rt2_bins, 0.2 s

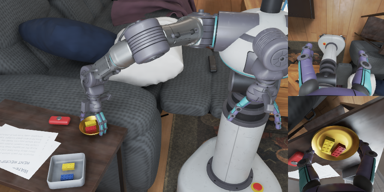R 221 -472 637, 18 -10 -98, 45 89 0, 78, tips 0 -46 95, 8 43 96, -8 44 96. L 325 -44 826, 0 0 -100, 0 -100 0, 83, tips 0 50 96, 8 -49 97, -8 -49 97. Camera 836 -176 1260, -77 -17 -61, -20 98 -1

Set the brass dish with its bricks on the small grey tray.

0 128 128 128 128 128 128 63 128 135 130 128 125 129 128 121 129 128 128 128 128 128 128 0 128 128 128 128 128 128 128 128 128
